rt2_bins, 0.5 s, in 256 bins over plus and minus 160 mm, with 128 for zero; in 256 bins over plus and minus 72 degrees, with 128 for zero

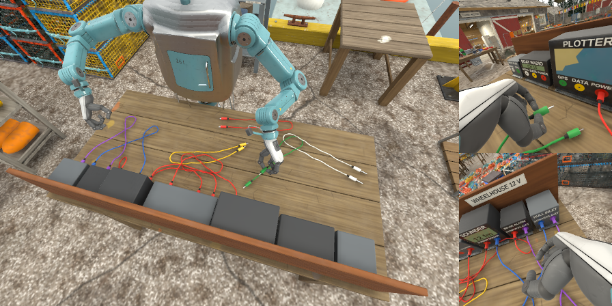R 454 -284 982, 0 82 -57, 74 -38 -56, 15, tips 18 26 107, 17 68 108, 7 43 74. L 477 425 915, 39 -22 -89, -51 -86 -1, 3, tips 18 -33 108, 20 -56 109, 7 -45 63. Base. Camera 867 400 1672, -49 -16 -86, -26 96 -3

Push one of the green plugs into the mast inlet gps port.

0 128 128 128 128 128 128 215 128 128 128 128 128 128 128 128 128 128 128 128 128 128 128 255 128 128 128 128 128 128 128 128 128 129 233 128
